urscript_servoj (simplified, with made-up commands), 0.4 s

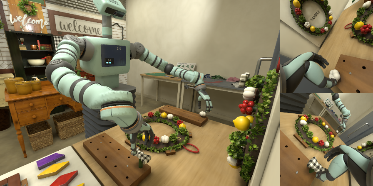R joints 60 42 -52 47 135 -90 -59, 562 -239 104, 0 1 -100, -1 100 1, 44, tips 13 11 105, 18 68 105, 3 67 105. L joints 37 52 -37 81 77 -58 16, 560 303 81, 0 0 -100, -91 41 0, 44, tips 13 -11 104, 18 -68 105, 3 -67 105. Torso joints 329. Base. Camera 824 -509 396, -68 68 -27, 71 71 0
right: servoj([1.0529, 0.7284, -0.9157, 0.8181, 2.3580, -1.5669, -1.0337])
right: rq_move(116)
right: set_thumb([0.013, 0.011, 0.105])
right: set_index([0.018, 0.068, 0.105])
right: set_middle([0.003, 0.067, 0.105])
left: servoj([0.6534, 0.9130, -0.6424, 1.4141, 1.3519, -1.0134, 0.2715])
left: rq_move(116)
left: set_thumb([0.013, -0.011, 0.104])
left: set_index([0.018, -0.068, 0.105])
left: set_middle([0.003, -0.067, 0.105])
set_torso([0.329])
set_base([0.000, 0.000, 0.0000])

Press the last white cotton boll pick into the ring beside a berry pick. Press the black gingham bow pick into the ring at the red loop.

right: servoj([1.0421, 0.6814, -0.9100, 0.7349, 2.3341, -1.5533, -1.0982])
left: servoj([0.6315, 0.8684, -0.6512, 1.3300, 1.3420, -0.9461, 0.1690])
left: rq_move(115)
left: set_thumb([0.013, -0.010, 0.104])
left: set_index([0.018, -0.067, 0.105])
set_base([0.000, 0.000, 0.0002])
